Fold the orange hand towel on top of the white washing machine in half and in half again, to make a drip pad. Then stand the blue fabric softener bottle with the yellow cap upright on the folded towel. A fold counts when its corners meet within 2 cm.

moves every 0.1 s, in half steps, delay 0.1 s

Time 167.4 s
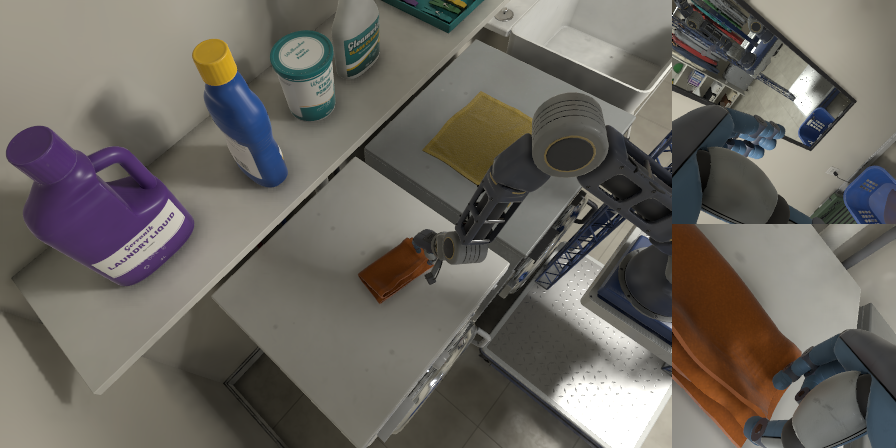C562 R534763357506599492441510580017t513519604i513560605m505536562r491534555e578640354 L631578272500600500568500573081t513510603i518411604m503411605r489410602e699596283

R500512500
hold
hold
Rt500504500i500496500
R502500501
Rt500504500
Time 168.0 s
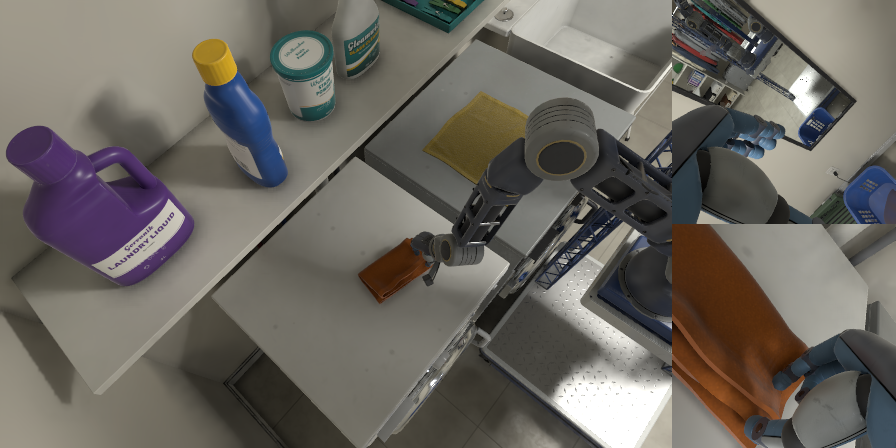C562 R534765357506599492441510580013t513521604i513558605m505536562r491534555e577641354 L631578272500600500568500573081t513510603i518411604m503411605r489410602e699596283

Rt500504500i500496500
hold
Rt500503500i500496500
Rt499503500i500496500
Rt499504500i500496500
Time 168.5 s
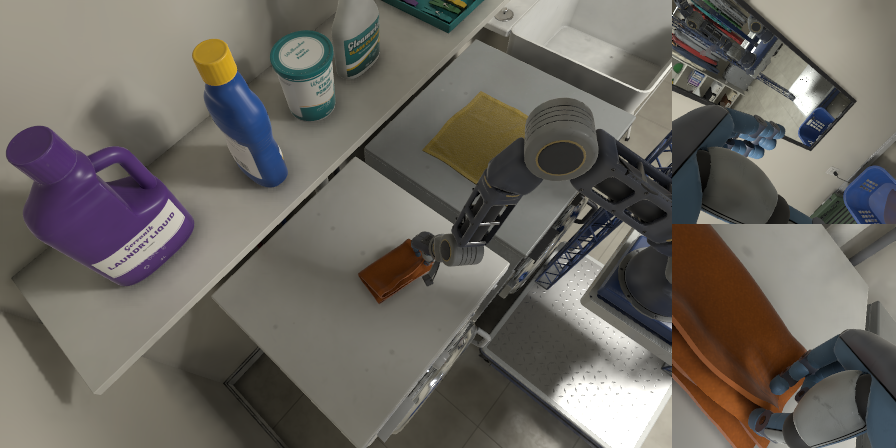C562 R534765357506599492441510580007t513526604i513554605m505536562r491534555e577641354 L631578272500600500568500573081t513510603i518411604m503411605r489410602e699596283

Ri500496500
Rt500504500i500495500
Rt500504500i500495500
Rt500504500i500495500
Rt500504500i501495500
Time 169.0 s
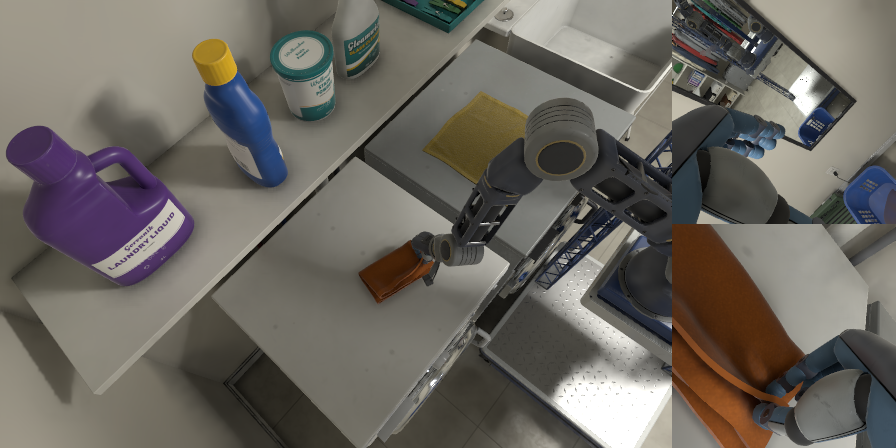C562 R534765357506599492441510580000t512531604i513548606m505536562r491534555e577641354 L631578272500600500568500573081t513510603i518411604m503411605r489410602e699596283

Rt500504500i501494500
Rt500505500i501494499
Rt500506500i501493498
Ri500495499
Rt501515494i502485494m500500499r500500499
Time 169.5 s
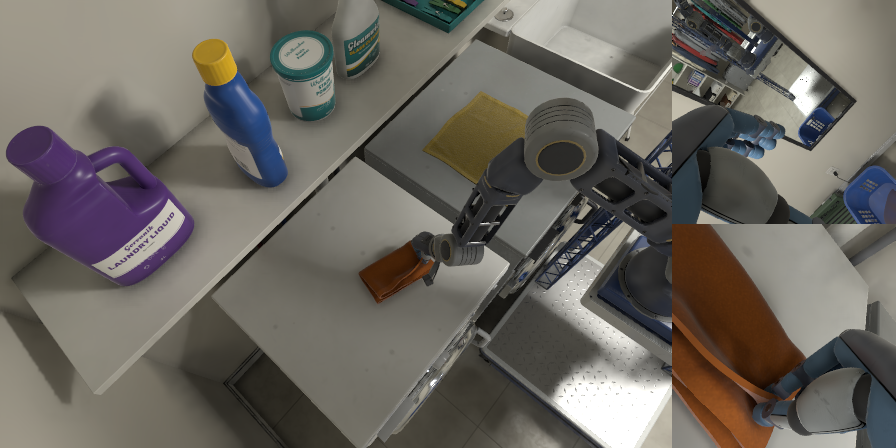C562 R534765357506599492441510580000t512531606i514545606m505536562r491534555e577641354 L631578272500600500568500573081t513510603i518411604m503411605r489410602e699596283

Rt503526488i505475488m501500497r500500497
Rt505532483i507468482
Rm500500497
Rt504532484m500500497r500500498
Rr500500498
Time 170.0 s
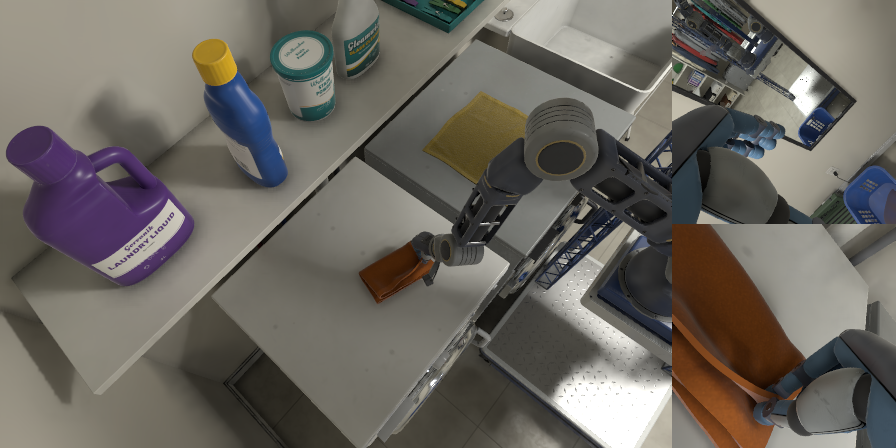C562 R534765357506599492441510580000t512532606i514544606m505536558r491534552e577641355 L631578272500600500568500573081t513510603i518411604m503411605r489410602e699596283

Rm500500497r500500498
Rr500501498
Rm500500497r500501498
Rr500501498
R503496500505502504500m500501498r500501498
R504492495515504510500
R506490492523506516500m500501499r500501499
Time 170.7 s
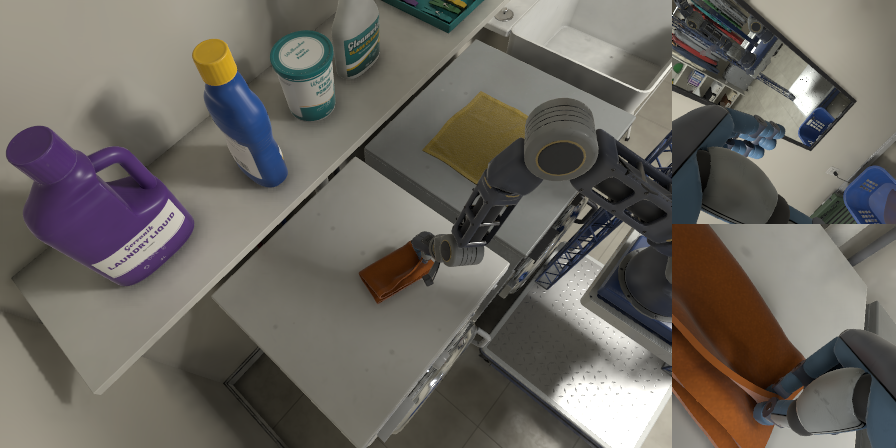C562 R534765357504600495442507581000t512532606i514544606m505537553r491535548e576642353 L631578272500600500568500573081t513510603i518411604m503411605r489410602e699596283

R506488489524508518500
R507490488526508516500
R507494488526506516500
R509498486524506518500e473532467
R509500486524508518500e471538466
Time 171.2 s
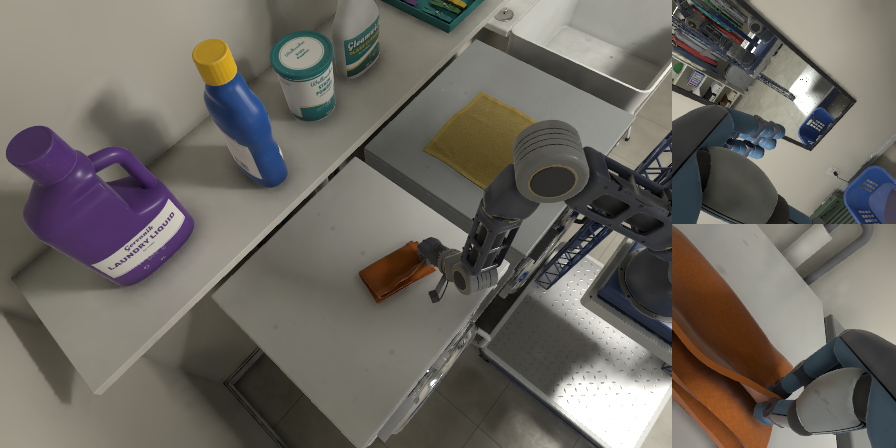C562 R535763354489598518448479583000t512533605i514544606m505538553r491536547e570647344 L631578272500600500568500573081t513510603i518411604m503411605r489410602e699596283

R507500488520506514500
hold
hold
hold
hold
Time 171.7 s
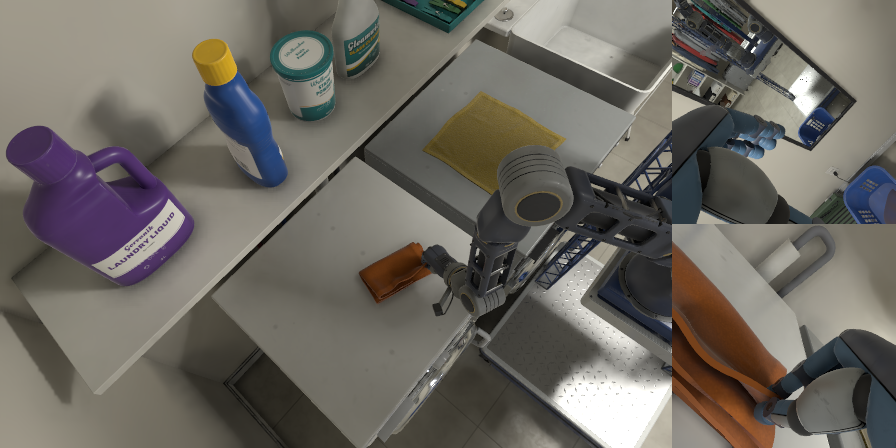C562 R535763353483594529453466581000t512533605i514544606m505538553r491536547e567651340 L631578272500600500568500573081t513510603i518411604m503411605r489410602e699596283

Rt504528486i506473485m500500501
Rt502512494i502489494m500499504r500499503
Rt501493498i500509499m500501506r500500505
Rt501487499i499516500m500499508r500498507
R503498500t501485500i499517500m500498504r500498506
Rt500489500m500499503
Rt500496500i500503500m500500502
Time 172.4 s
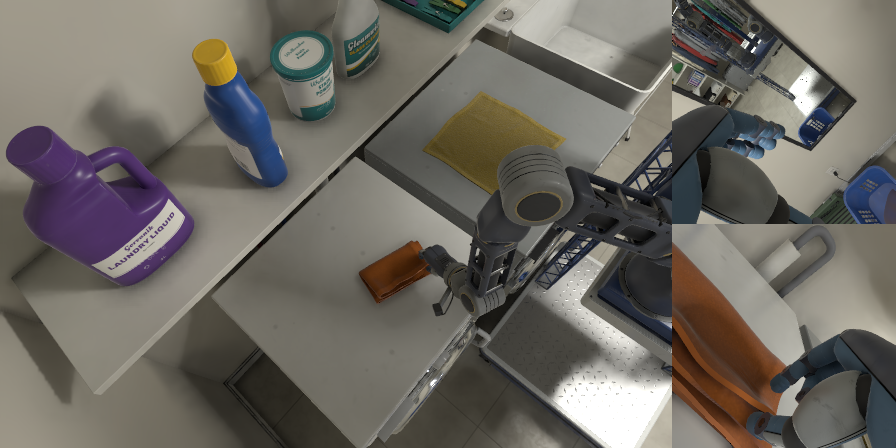C562 R536763352483594529453466581017t513519604i513560605m505536561r491533555e567651340 L631578272500600500568500573081t513510603i518411604m503411605r489410602e699596283

hold
R505494497t500501500i500499500
R510484488
R515476481
R519472480498498499500
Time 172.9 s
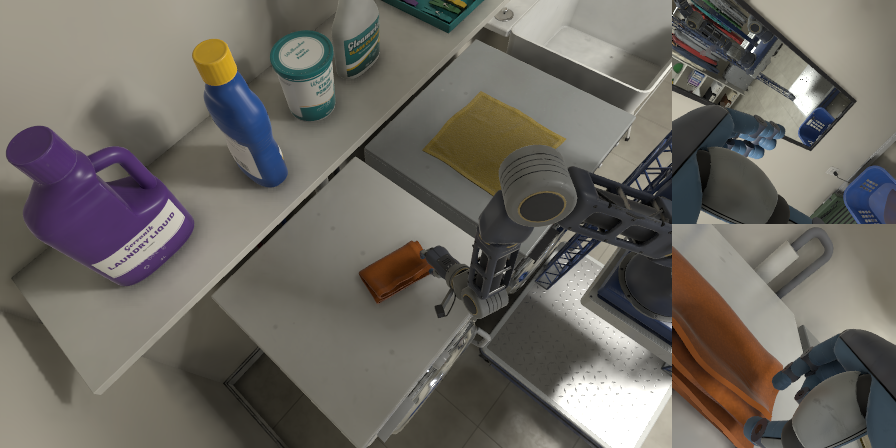C562 R537760350483594529453466581017t513519604i513560605m505536563r491533556e568648338 L631578272500600500568500573081t513510603i518411604m503411605r489410602e699596283

R524470481497494497500
R528470485494490495500
R530470489492488494500e527458514
R533468491491486492500
R528474495491488492500
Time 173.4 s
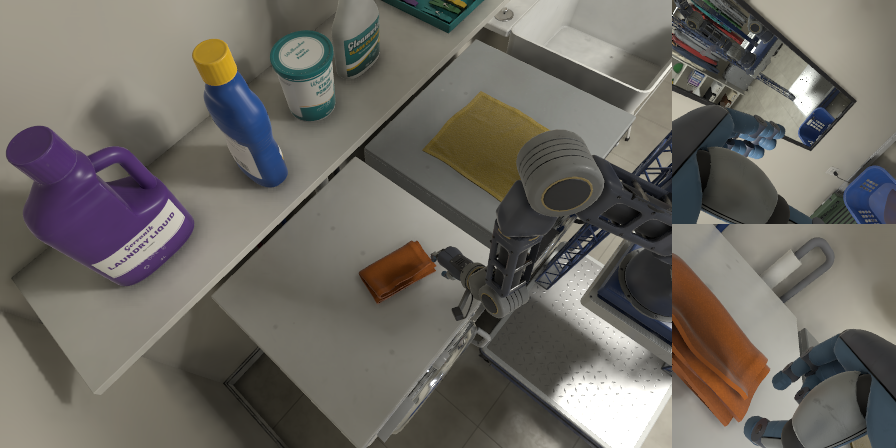C562 R545753346485596522444473578017t513519604i513560605m505536563r491533556e574637339 L631578272500600500568500573081t513510603i518411604m503411605r489410602e699596283

hold
hold
hold
R503498500
Rt500499501i500501501
Rt499493502i500508502m499501510r500499504
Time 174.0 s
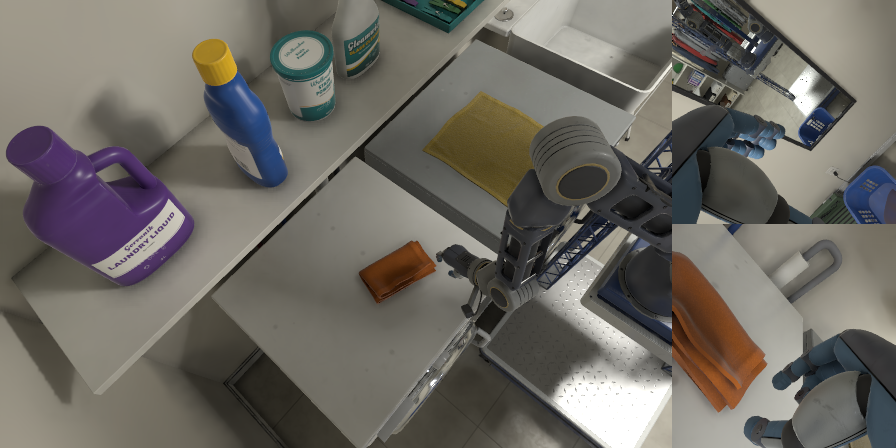C562 R546751345486597520442476577017t513519604i513560605m505536563r491533556e576635340 L631578272500600500568500573081t513510603i518411604m503411605r489410602e699596283

Rt499483501i501519501m498508526r500501521
Rt500476499i504524498m498532539r498524542
Rt500477498i504520497m498550532r498547542
Rm500540516r498554524
Ri502505499m501524502r500536506
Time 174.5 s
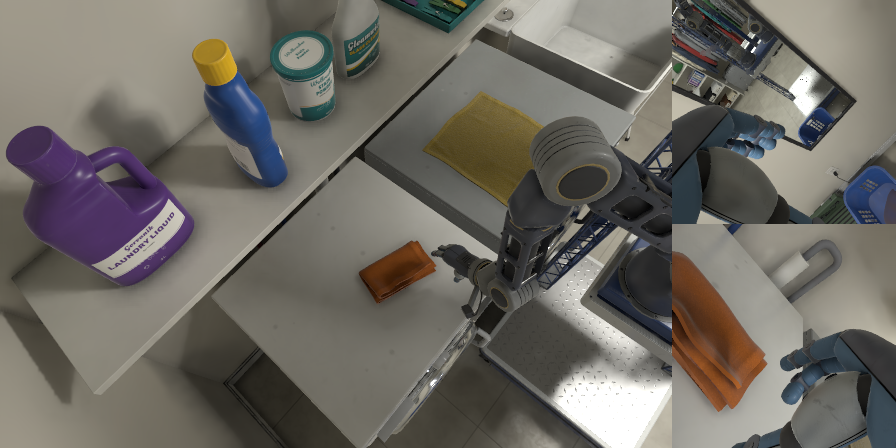C562 R546751345486597520442476578073t512494604i516586605m503573605r489563602e576635340 L631578272500600500568500573081t513510603i518411604m503411605r489410602e699596283

Rm501511500r500517498
Rm500506500
Rr500503499
hold
R499492502502498501500
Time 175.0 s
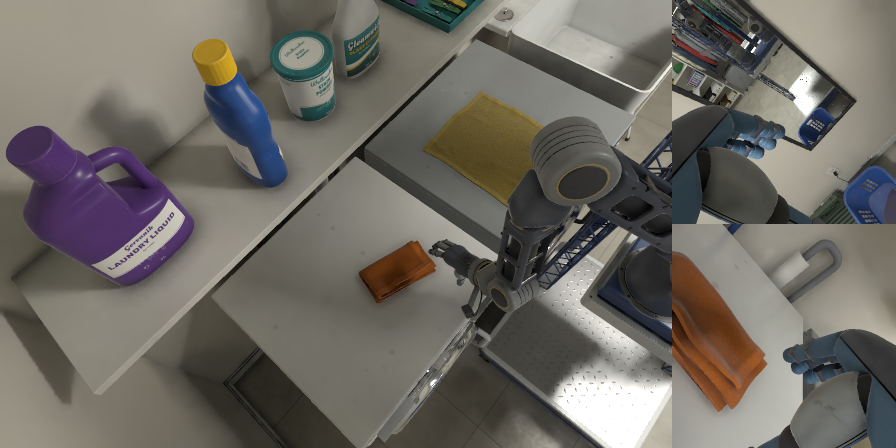C562 R546751345486597520442476578081t512490603i518589604m503589605r489590602e576635340 L631578272500600500568500573081t513510603i518411604m503411605r489410602e699596283

R490464500510492498500
R481434498519488495500
R478422495522486495500e537446468
R480420496522484495500e540450473
R478420498525484495500e542452475
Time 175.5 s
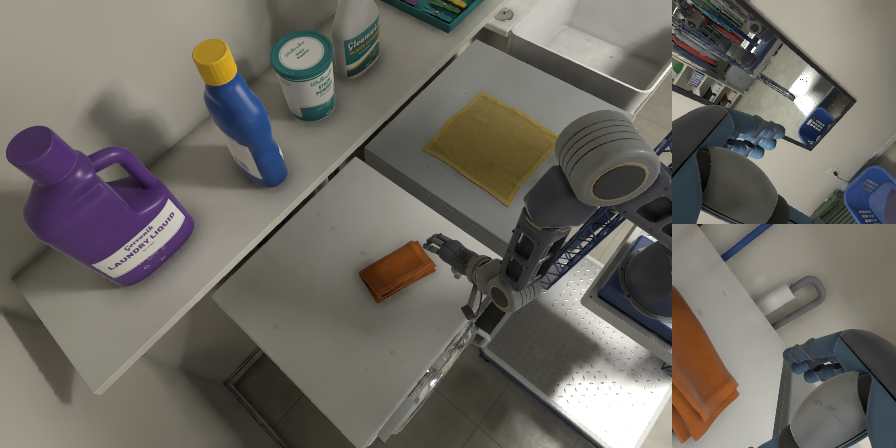C562 R541735345487593533433467566081t512489603i518589604m503589605r489590602e584623333 L631578272500600500568500573081t513510603i518411604m503411605r489410602e699596283

R477420497525484495500e544456474
R477420497525484495500e545458477
R478418498525486495500e545460480
R478418498525486495500
R477418497524484493500
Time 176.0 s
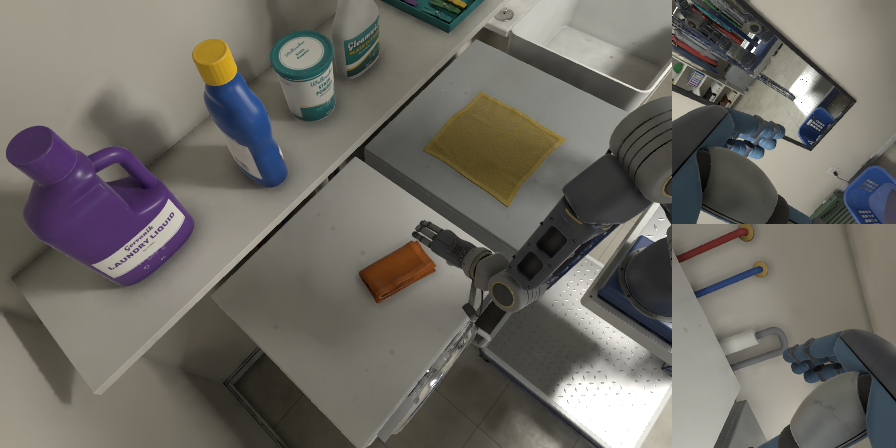C562 R534713344485584553422457546081t512489603i518589604m503589605r489590602e596612327 L631578272500600500568500573081t513510603i518411604m503411605r489410602e699596283

R477416497525482495500
R476414498525484495500
R476414498526484493500
R477414497526484493500
R477414497526482493500
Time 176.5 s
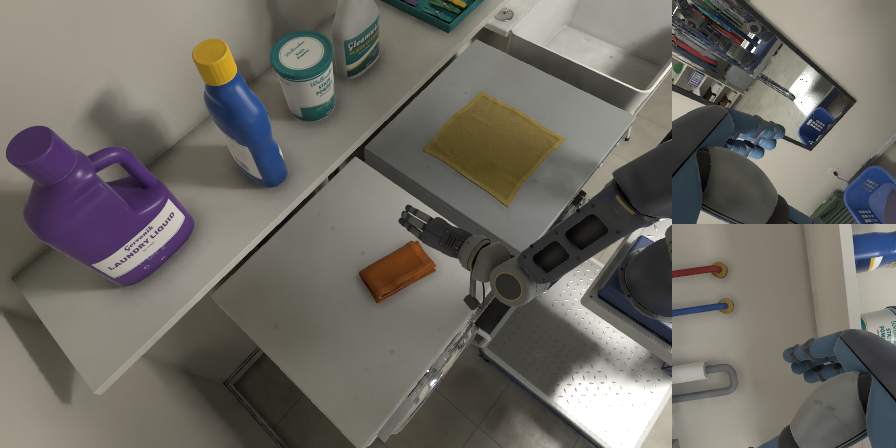C562 R527690344481570569414454522081t512489603i518589604m503589605r489590602e609604323 L632578272500600500568500573081t513510603i518411604m503411605r489410602e699596283

R476412498526482493500
R476412498528482495500
R476410498528482495500
R476410498528482495500
R476408498528482495500
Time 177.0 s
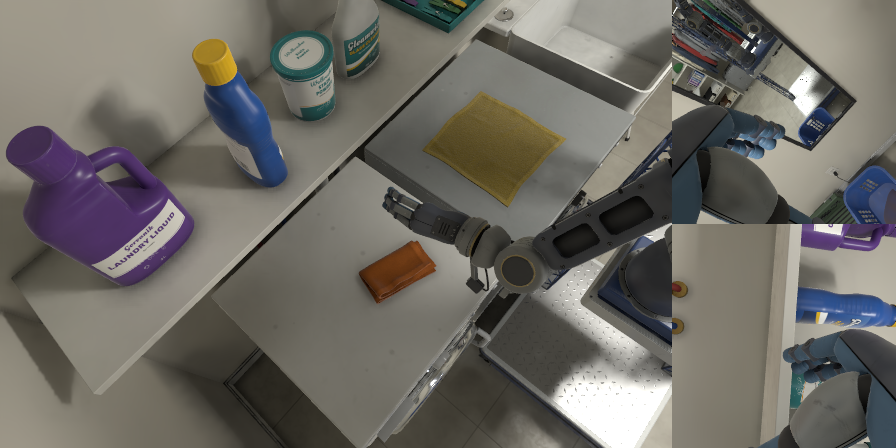C562 R520665343472552580409458496081t512489603i518589604m503589605r489590602e620600322 L632578272500600500568500573081t513510603i518411604m503411605r489410602e699596283

R476406498528482495500
R474406500528482495500
R474406500529480493500
R472406500529480493500
R467408502529480493500
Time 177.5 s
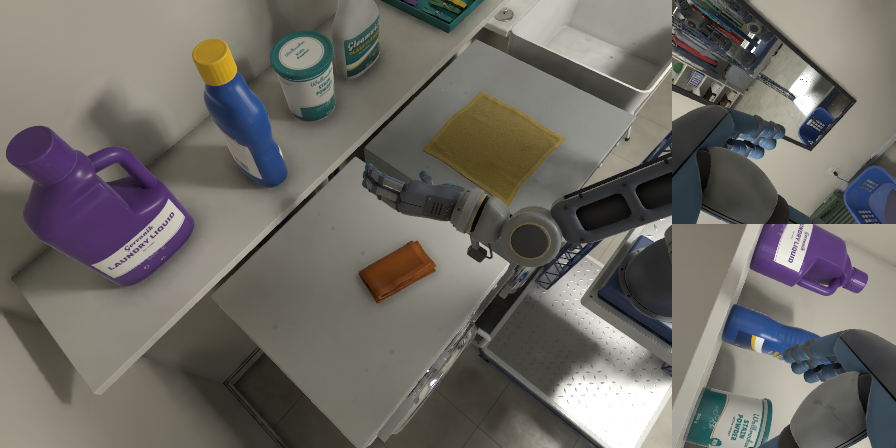C562 R511639343460532586410469469081t512489603i518589604m503589605r489590602e628598321 L632578272500600500568500573081t513510603i518411604m503411605r489410602e699596283

R462412505532480493500
R455420507532480493500
R448430509531480494500e477506515
R439446514528480495500
R429462520528482495500
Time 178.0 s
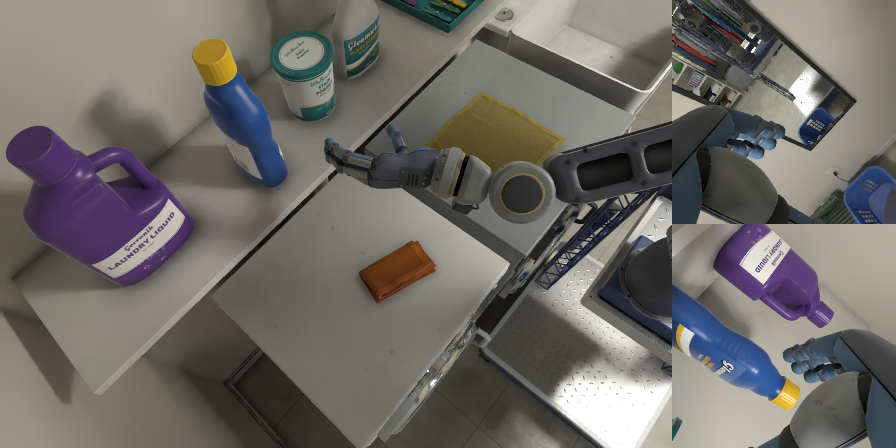C562 R497619345445511583417487446081t512489603i518589604m503589605r489590602e624599324 L632578272500600500568500573081t513510603i518411604m503411605r489410602e699596283

R425474518526482493500
R433482518522486495500
R463490511513492497500
hold
hold
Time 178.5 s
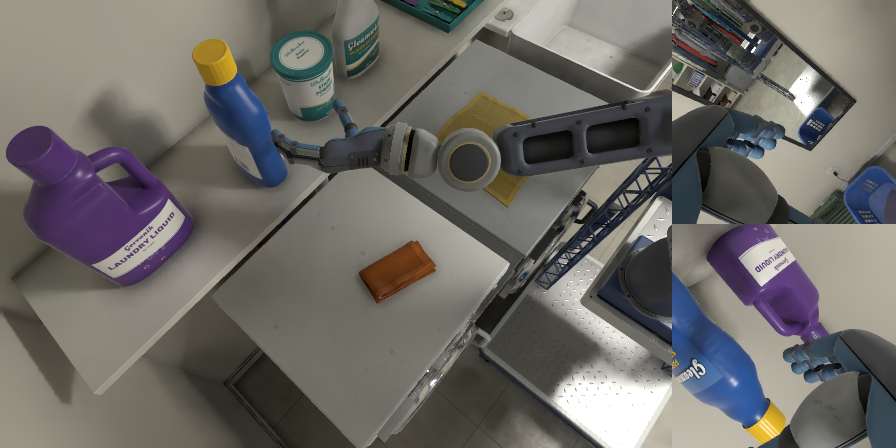C562 R483615348437500578422500437081t512489603i518589604m503589605r489590602e613603327 L632578272500600500568500573081t513510603i518411604m503411605r489410602e699596283

hold
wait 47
R482510500502498501500
R462524499502494501500
R453530500500494500500
R453528500500494500500
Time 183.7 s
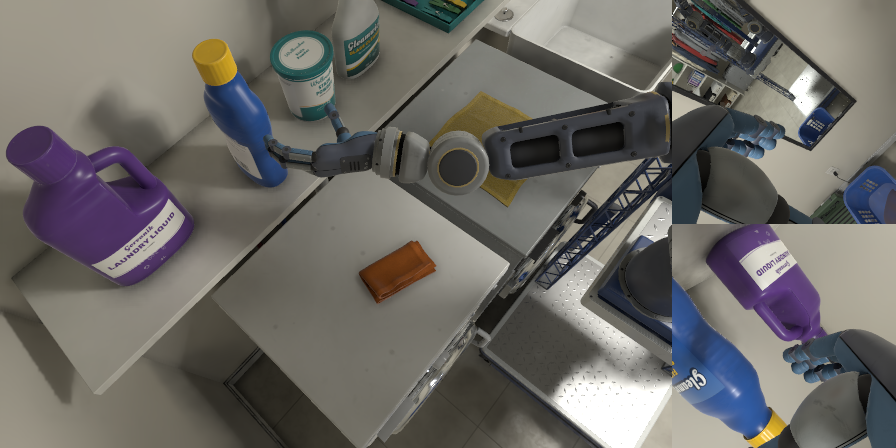C562 R477619347435500576424500435081t512489603i518589604m503589605r489590602e607606329 L631578272500600500568500573081t513510603i518411604m503411605r489410602e699596283

R453528500500494500500
R451526506500494500500
R453520516e453534526
R456514528e457536527
R462506536499498502500e461534522
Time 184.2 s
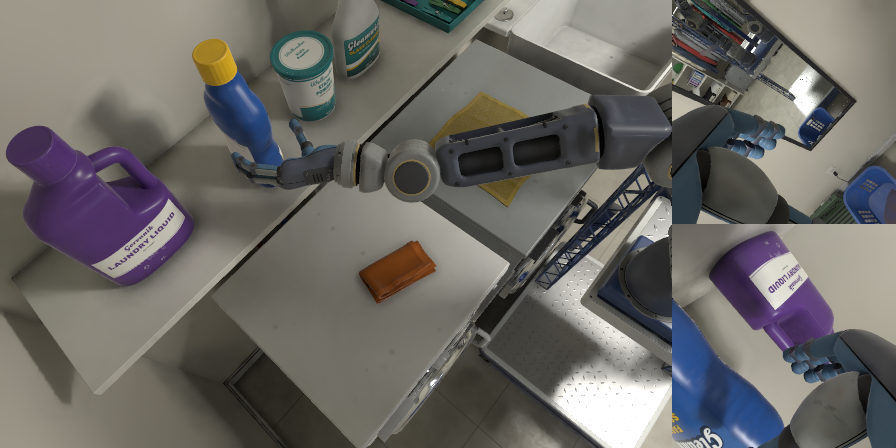C562 R463626349432500574426500432081t512489603i518589604m503589605r489590602e594615334 L631578272500600500568500573081t513510603i518411604m503411605r489410602e699596283

R465504536
R469500537
R473500532
R477500531
R480500527
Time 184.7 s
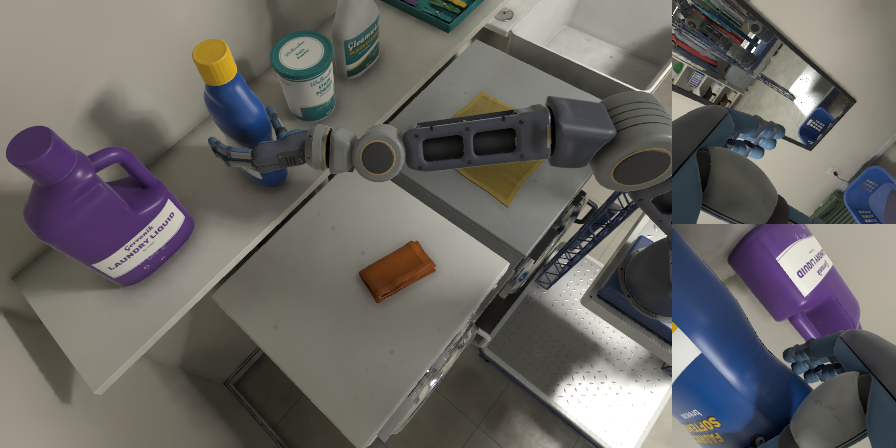C562 R454627359432500573427499432081t512489603i518589604m503589605r489590602e585623338 L631578272500600500568500573081t513510603i518411604m503411605r489410602e699596283

R489498517
R496498505
Rt501501501
Rt500507502i500493501m500495500r500495500
Rt500507502
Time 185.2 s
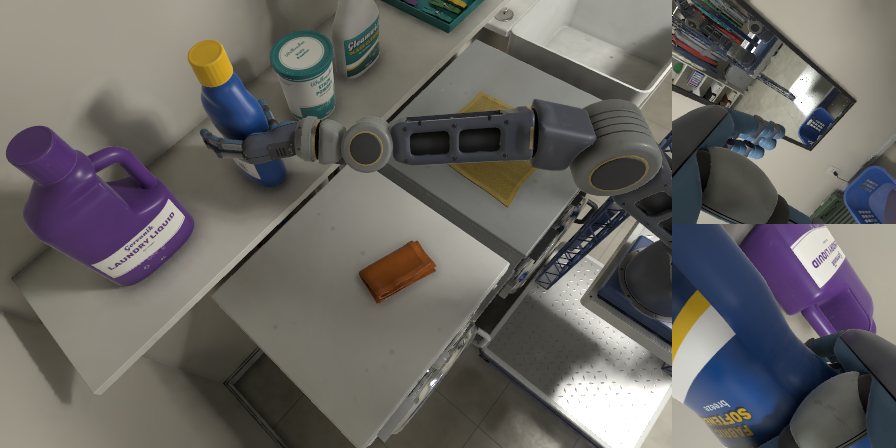C562 R451627361431500573427499431081t513488603i518589604m503589605r489590602e583625338 L631578272500600500568500573081t513510603i518411604m503411605r489410602e699596283

Rt500505502i500493501r500495500
Ri500495500m500495500r500495500
Ri500495500r500495500
Ri500496500m500495500r500495500
Ri500495500m500495500r500495500
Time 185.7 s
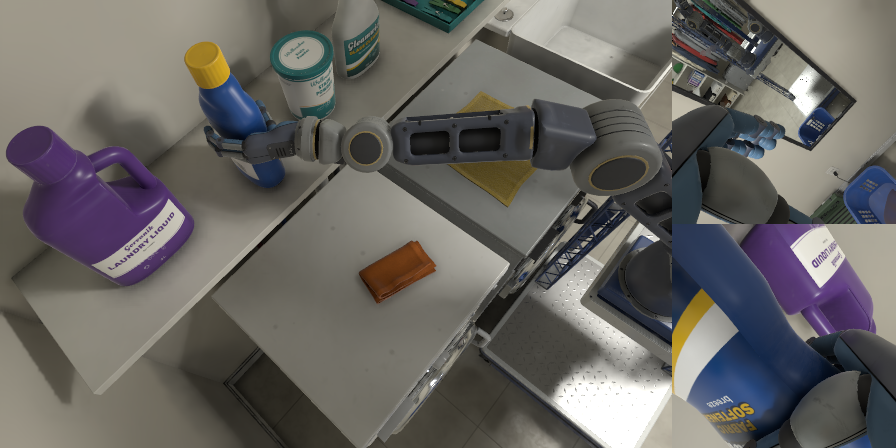C562 R451627361431500573427499431075t512493604i518578605m504581605r489581602e583625338 L631578272500600500568500573081t513510603i518411604m503411605r489410602e699596283

Ri500495500m500495500r500495500
Ri500495500m500495500r500495500
Ri500501500m500495500r500495500
Ri500501500m500495500r500495500
Ri500499500m500500499r500499500
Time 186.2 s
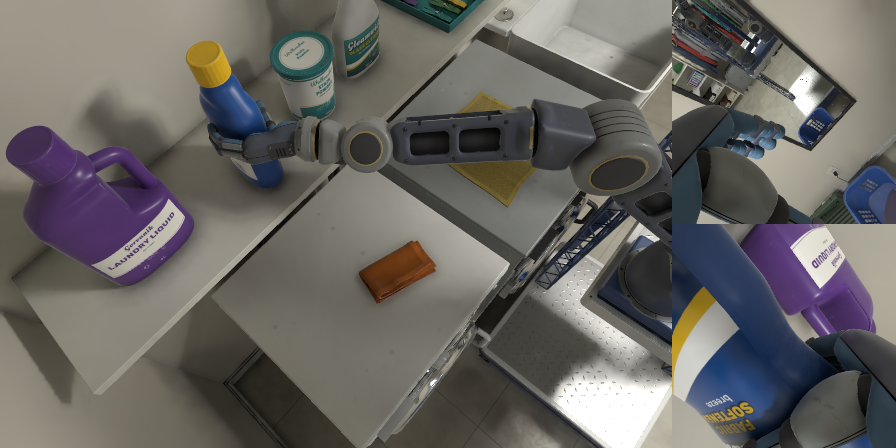C562 R451627361431500573427499431070t513492604i518574605m504575606r489575602e583625338 L631578272500600500568500573081t513510603i518411604m503411605r489410602e699596283

Rt500529503i500485499m500494499r500497500
Rt502555495i499471495m500486498r500493500
Rt505570480i499462489m500479495r501489499
Rt504562480i499461489m500477495r501488499
Rt504559477i500460487m501477494
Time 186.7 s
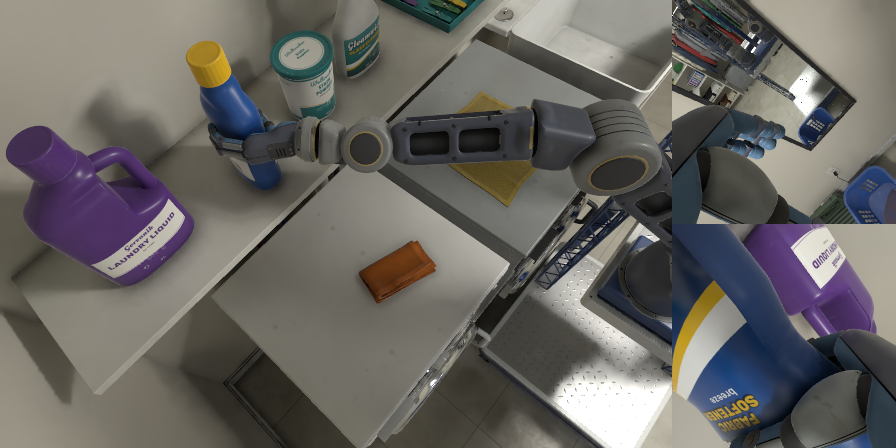C562 R451628361431500573427500431056t513505606i517572605m503574605r489575602e583625338 L631578272500600500568500573081t513510603i518411604m503411605r489410602e699596283

Rr501487499
hold
hold
hold
R504494501
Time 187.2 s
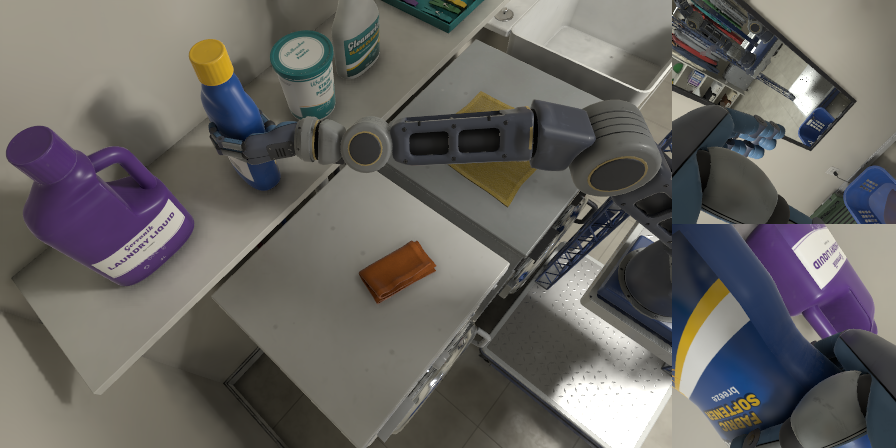C562 R451628361431500573427500431055t514505606i514571605m502573605r489573602e583625338 L631578272500600500568500573081t513510603i518411604m503411605r489410602e699596283

R506494502
hold
R504494501t502559478r501488499
hold
hold
R507480498
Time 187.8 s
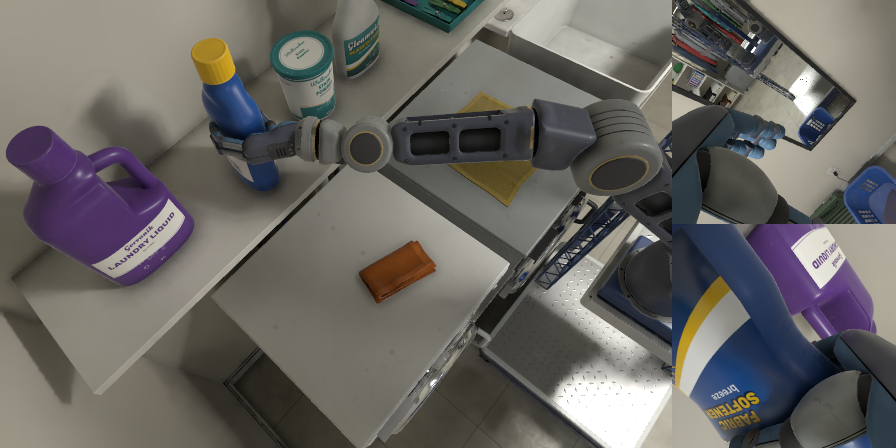C562 R451627361431500573427500431055t515505606i514572605m502573605r488572602e583625338 L631578272500600500568500573081t513510603i518411604m503411605r489410602e699596283

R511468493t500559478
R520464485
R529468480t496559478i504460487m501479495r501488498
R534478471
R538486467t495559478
